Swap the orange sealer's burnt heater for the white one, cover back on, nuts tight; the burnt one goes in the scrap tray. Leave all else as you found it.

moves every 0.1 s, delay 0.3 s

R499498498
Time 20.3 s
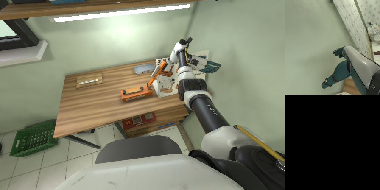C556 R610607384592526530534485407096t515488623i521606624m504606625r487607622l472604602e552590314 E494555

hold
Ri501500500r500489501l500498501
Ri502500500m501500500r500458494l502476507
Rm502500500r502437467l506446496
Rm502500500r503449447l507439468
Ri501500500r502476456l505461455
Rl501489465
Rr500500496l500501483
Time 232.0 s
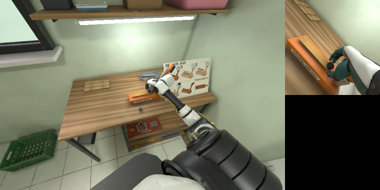C547 R517644395491599513444485581031t515523624i524570625m507570626r490540566l478539559e573616300 E466545

Rt500505500i500495500m500494500
R499498499500502500500t500502500i500499500m500498499
Rt501509498i499496499m499495498r500500498l500500499
R499498499500502500500t502517494i499492497m499492496r500500497l500500497
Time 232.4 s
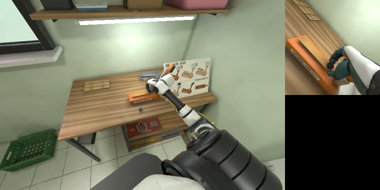C547 R517644395491599513445485582023t515527624i523566625m507565626r491540566l479539559e573616300 E466545

R499498499500507500500t502521493i499490497m499491496
R499498499500521500500r500500497l500500497
R498498499500534499500t502520494i498490497m500491497r499500497
R498498499500544499500l501501498
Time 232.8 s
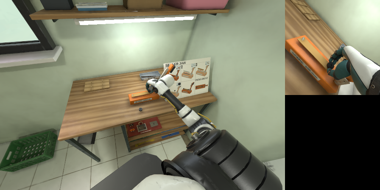C547 R517644395492599513447485583019t515529624i524564625m506563625r491540564l479540558e572616300 E466545

R498498500500548499500r500500497l501501498
R498499500500552500500
R498499500500557499500r500501497l500500498
R498499500500560499500
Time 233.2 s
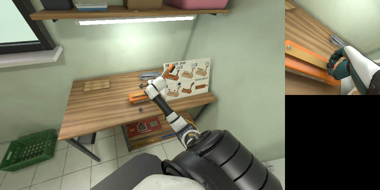C547 R517644395498599514492485599019t514530624i524564625m506563625r490540561l479540555e558625296 E466545

R498499501500559499500t503518494i499492498m500493497r500501498l500500498
R499498501500556499500l500501498
R499498500500549498500r500501499
R500498500500544499500t504517495i499493498r499501499
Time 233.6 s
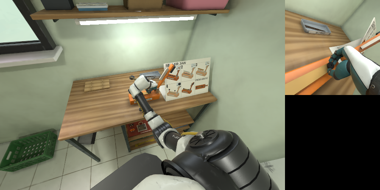C547 R518645395509599511565486574018t514529624i523563625m506563625r490541558l479540553e529627299 E466545

R500499501500539499500r499501499
R500498500500530500500r499501499
R500498499500516500500t505516495r500501499
hold
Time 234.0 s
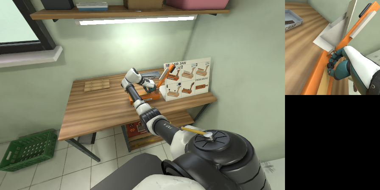C547 R517645395514599503597486518019t513529624i524563625m506563625r490542556l478541551e513614312 E466545

hold
R501498499500499500500t503513497i499494498m500494498
R501498499500496500500t501504499i499498499m500498499
R501497499500484500500t500499500i500501500m500501500
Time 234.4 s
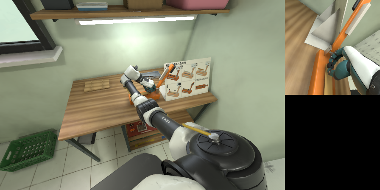C547 R517644395515599500599485498019t514529624i524563625m506563625r490543556l478541551e509604318 E466545

R500495499500472500500t500497500i500503500m500503500
R500494498500463500500t500496500i500505500m500505500
R501494497500456500500i500504500
R501496497500452500500m500503500r500500501
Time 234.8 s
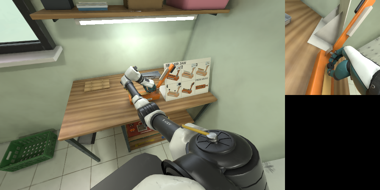C547 R518644395514599502598486512022t514527624i524564625m506564625r490543556l478541551e510608316 E466545

R501497497501446500500i500501500r500499502l501498503
R502497498501441500500t501499500i500501500m500501500r500498506l500498505
R502498498501441500500r500499504l500499504
R501499499501444500500l500499502
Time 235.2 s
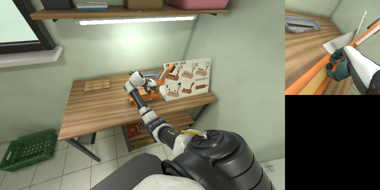C547 R517643395510599509572486568030t514524624i524569625m506569625r490543556l478541551e521622304 E466545

R500500498500448500500r500498503l500500502
R500501499500452501500r500498504
R501502499499455501500l501500502
R501502499499462501500r500500502l501500502
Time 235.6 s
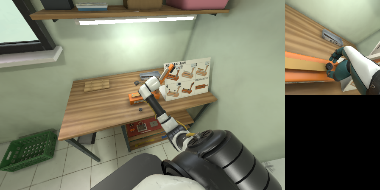C547 R517643395501599515501485599031t515524624i524569625m506570625r490541561l478539555e547628296 E466545

R501500500500478502500r500501501
R500499500500492502500r500501501l500500502
Rr500501501
hold
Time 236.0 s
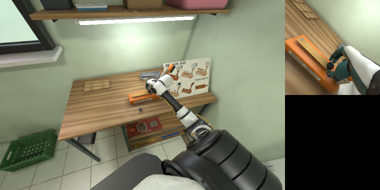C547 R517644395493599513446485583031t515523624i524570625m506570625r490539565l479539558e570618299 E466545

Rt500504500i500496500m500495500
R501499500500501500500
R500499499500502500500t500504500m500495500
Rt500503500i500497500m500497500
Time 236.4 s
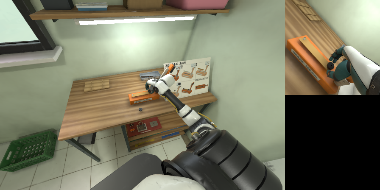C547 R517644395491599513444485581031t515524624i524569625m506570625r490540566l479539559e573616300 E466545

R499498499500502500500t500499500i500501500m500499500
Rt501507498i499497499m500496498r500500499l500500499
R499498499500507500500t502516496i499493498m500493497r500500497l501500497
R499498498500521500500t502517495i499492498m500493497
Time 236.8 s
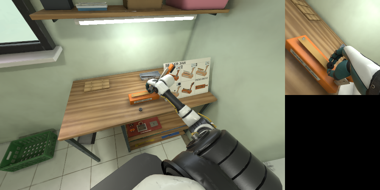C547 R517644395491599513445485582022t515527624i524565625m506564625r490540566l479539559e572616300 E466545

R498498498500534500500m499493497r500500497l501501497
R498498499500543499500t502517495i498492498m499492497r500500497l501500498
R498498500500548499500m499491497r500500497l500500498
R498498500500553499500t502519494i498490497m500490496r500500497l500500498
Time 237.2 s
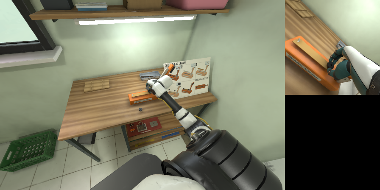C547 R517644395494599514462485591019t515530624i524565625m507564625r490540563l479539557e569619298 E466545

R498499500500557499500m500491497r500500497l500500498
R498499500500560499500
R498499501500560499500r500501498l500501498
R498499501500557499500
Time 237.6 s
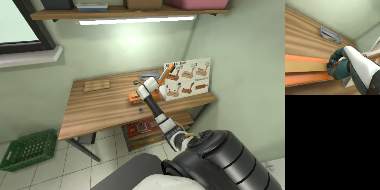C547 R518644395503599514529486595019t515529624i523564625m506562625r490540560l479540554e544629296 E466545

R499498501500550498500
R500498500500542499500t504520494r499501499l500501499
R500499500500539499500
R500498500500530500500
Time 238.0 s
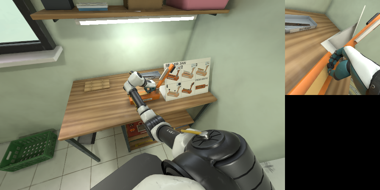C547 R517645395512599507588486545018t513529624i523563625m506563625r491541558l479541552e519621306 E466545

R500498499500516500500t505520494i499492498r500501499
R501498499500505500500
hold
hold
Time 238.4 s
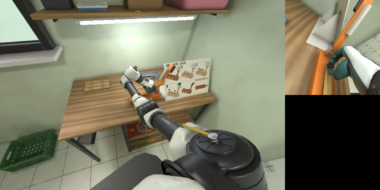C547 R517645395515599500599485500018t513530624i523563625m506563625r490542557l478541551e509606317 E466545

Rt502510498i499495499m500495498
R501498499500496500500t499500500i500499500m500499500
R501497499500484500500t500498500i500502500m500502500
R500495499500472500500t500496500i500504500m500504500
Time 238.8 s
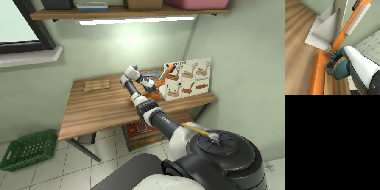C547 R517644395515599500599485498019t514530624i524564625m506563625r490542556l478541551e509604318 E466545

R500494498500464500500i500505500m500505500
R501495497500458500500i500503500
R501496496500451500500m500503500r500499502l500499501
R501497497501446500500t501499500i500501500r500499504l500499503
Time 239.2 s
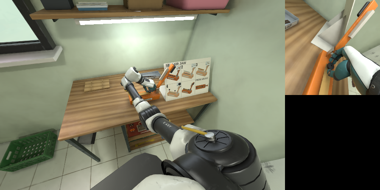C547 R517644395514599503596485524026t514526624i524567625m506566625r490542556l478541551e512611313 E466545

R502497498501442500500l500499503
R502499498501441500500t501499500r500499506l501499506
R501498499500444500500l501499504
R500499499500448501500r500499505l500500503
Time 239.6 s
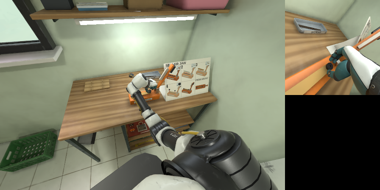C547 R518643395509599512558485580030t514524624i524569625m506570625r490541559l478540553e526625301 E466545

R500501499500453501500r500500502l500500502
R500503499500455501500r500500502
R501502500500462501500
R501500500500477502500
